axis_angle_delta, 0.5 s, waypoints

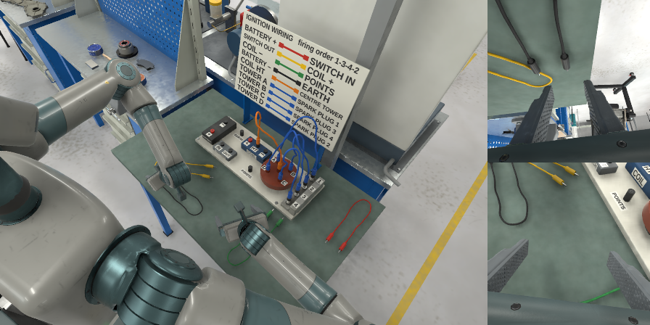R 439 -150 74, 46 54 -71, 76 -65 0, 120. L 438 212 62, 17 70 -69, -97 24 -1, 46. Base. Camera 31 -410 1005, 53 30 -80, 49 -87 1

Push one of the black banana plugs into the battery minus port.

left position: -0.1 -0.3 -4.6; rotation: 0.99 0.00 0.11 1.0; gripper: 2.4
base: 0.0 0.0 0.0
